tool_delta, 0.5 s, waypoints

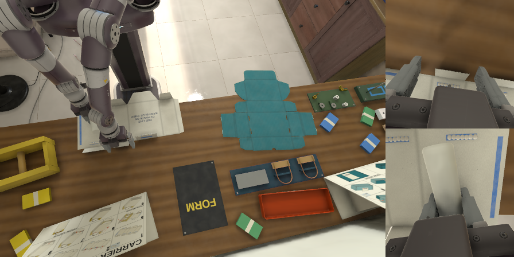R -394 863 326, 11 96 -26, -94 2 -34, 39. L -255 846 193, 6 96 -26, -98 1 -19, 94. Base. Camera 907, 7 94 32, 100 -8 0

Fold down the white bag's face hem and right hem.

R480564515494496518493 L520569500499509500500 B500500500
